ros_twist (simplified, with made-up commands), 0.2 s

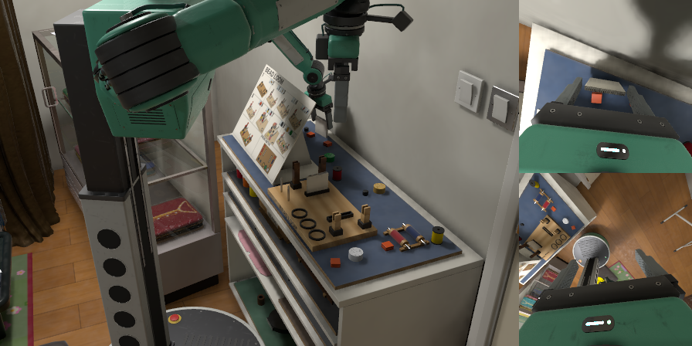R 467 -304 559, 0 0 -100, 0 -100 0, 110. L 408 720 68, 16 14 -98, 64 -77 0, 86. Base. Camera 460 -1191 911, -13 86 -49, 99 14 -2

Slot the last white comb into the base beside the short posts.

right_twist: {linear: {x: 0.000, y: 0.000, z: 0.000}, angular: {x: 0.00, y: 0.00, z: 0.00}}
right_gripper: {position: 0.110}
left_twist: {linear: {x: 0.000, y: 0.000, z: 0.000}, angular: {x: 0.00, y: -0.02, z: 0.00}}
left_gripper: {position: 0.062}
cmd_vel: {linear: {x: 0.000, y: 0.000}, angular: {z: 0.00}}
